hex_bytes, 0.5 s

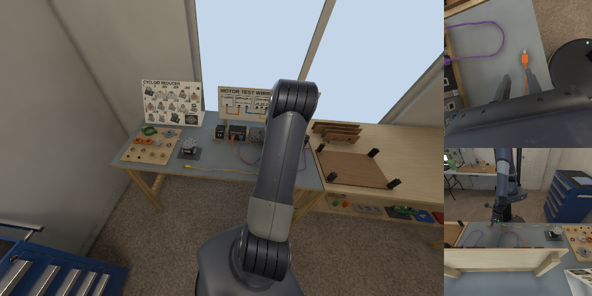R 300 683 511, 43 90 -3, -11 2 -99, 34. Base. Camera 762, 0 74 67, 100 0 0

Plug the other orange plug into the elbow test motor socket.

8A189F9727047FBA17B17800800800
